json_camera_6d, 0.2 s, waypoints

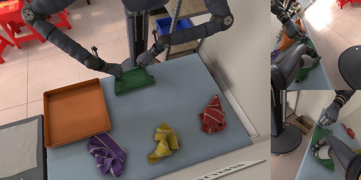R -115 -96 970, 2 40 91, 98 -20 7, 0, tips 15 39 126, 23 52 126, 6 50 127, -10 43 56, -22 42 51. L 52 -162 998, 2 41 91, 96 -27 10, 0, tips 20 -53 122, 23 -69 125, 6 -54 124, -10 -43 56, -22 -42 50. Base. Camera 847, -3 -45 -89
{"right": {"position": [-0.115, -0.096, 0.970], "rotation": [-0.208, -0.893, 0.398, 0.978, -0.198, 0.067], "gripper": 0.000, "thumb": [0.015, 0.039, 0.126], "index": [0.023, 0.052, 0.126], "middle": [0.006, 0.050, 0.127], "ring": [-0.010, 0.043, 0.056], "little": [-0.022, 0.042, 0.051]}, "left": {"position": [0.052, -0.162, 0.998], "rotation": [-0.287, -0.873, 0.394, 0.958, -0.268, 0.103], "gripper": 0.000, "thumb": [0.020, -0.053, 0.122], "index": [0.023, -0.069, 0.125], "middle": [0.006, -0.054, 0.124], "ring": [-0.010, -0.043, 0.056], "little": [-0.022, -0.042, 0.050]}, "base": [0.000, 0.000, 0.000]}

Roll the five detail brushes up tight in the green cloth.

{"right": {"position": [-0.117, -0.095, 0.973], "rotation": [-0.208, -0.893, 0.399, 0.978, -0.198, 0.068], "gripper": 0.000, "thumb": [0.016, 0.045, 0.124], "index": [0.023, 0.055, 0.126], "middle": [0.007, 0.052, 0.126], "ring": [-0.010, 0.042, 0.058], "little": [-0.022, 0.041, 0.052]}, "left": {"position": [0.055, -0.161, 1.001], "rotation": [-0.287, -0.873, 0.394, 0.958, -0.268, 0.103], "gripper": 0.000, "thumb": [0.016, -0.047, 0.124], "index": [0.023, -0.072, 0.125], "middle": [0.006, -0.058, 0.124], "ring": [-0.010, -0.042, 0.058], "little": [-0.021, -0.041, 0.051]}, "base": [0.000, 0.000, 0.000]}
